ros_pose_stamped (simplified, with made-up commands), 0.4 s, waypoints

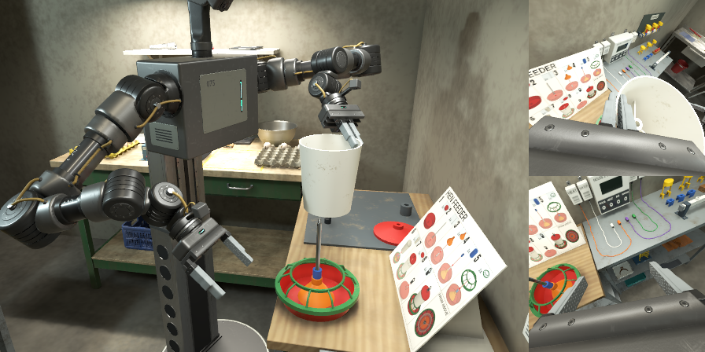R 461 -395 247, 78 12 -62, 16 -99 0, 110. L 550 14 439, 67 -48 -56, -52 -85 10, 6. Base. Camera 882 -897 713, -52 77 -36, 83 56 -1
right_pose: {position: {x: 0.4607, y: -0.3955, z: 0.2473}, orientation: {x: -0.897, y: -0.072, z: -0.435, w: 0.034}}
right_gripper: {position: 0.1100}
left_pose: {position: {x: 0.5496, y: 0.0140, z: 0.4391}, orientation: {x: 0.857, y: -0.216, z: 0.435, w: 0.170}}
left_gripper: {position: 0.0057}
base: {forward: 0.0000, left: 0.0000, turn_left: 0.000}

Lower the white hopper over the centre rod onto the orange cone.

right_pose: {position: {x: 0.4602, y: -0.3952, z: 0.2477}, orientation: {x: -0.897, y: -0.072, z: -0.435, w: 0.035}}
left_pose: {position: {x: 0.5524, y: -0.0278, z: 0.4375}, orientation: {x: 0.849, y: -0.241, z: 0.431, w: 0.187}}
left_gripper: {position: 0.0005}
